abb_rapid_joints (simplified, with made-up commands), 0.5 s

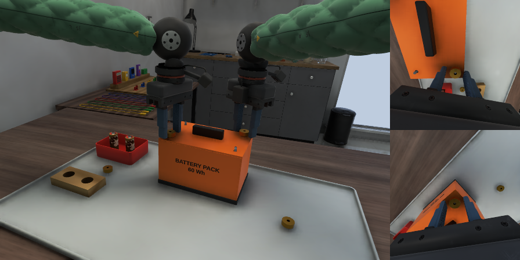R joints 108 31 -113 79 -73 80 72, 932 -177 155, 0 0 -100, -49 -87 0, 40. L joints 104 23 -103 88 -78 82 -40, 839 -12 154, 0 0 -100, -97 24 0, 40. Torso joints 517. Camera 333 -270 389, 86 33 -38, 38 -93 5
T_ROB_R: MoveAbsJ [107.6,30.7,-112.8,78.5,-72.7,79.6,72.4], v10, fine, tool0;
T_ROB_R: g_MoveTo 40.2;
T_ROB_L: MoveAbsJ [103.5,22.6,-103.2,88.3,-77.7,82.3,-40.5], v10, fine, tool0;
T_ROB_L: g_MoveTo 40.3;
Set_torso [517.2];

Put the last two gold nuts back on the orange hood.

T_ROB_R: MoveAbsJ [109.5,38.2,-111.3,86.9,-74.6,81.6,53.2], v150, fine, tool0;
T_ROB_L: MoveAbsJ [106.1,27.3,-105.7,92.3,-76.4,81.2,-18.1], v150, fine, tool0;
T_ROB_L: g_MoveTo 40.2;
